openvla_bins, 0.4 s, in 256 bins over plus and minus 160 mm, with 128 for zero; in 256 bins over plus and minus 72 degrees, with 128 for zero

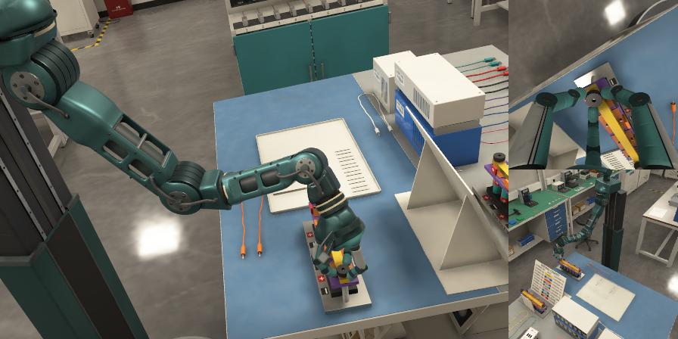R 186 207 989, 18 81 56, -57 -38 73, 28, tips 0 -21 152, 20 11 152, -20 11 152. Base. Camera 880, -18 -80 -57

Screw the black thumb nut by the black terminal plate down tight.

128 128 128 131 144 139 16 128 133 127 122 125 126 133 125 126 128 128 128
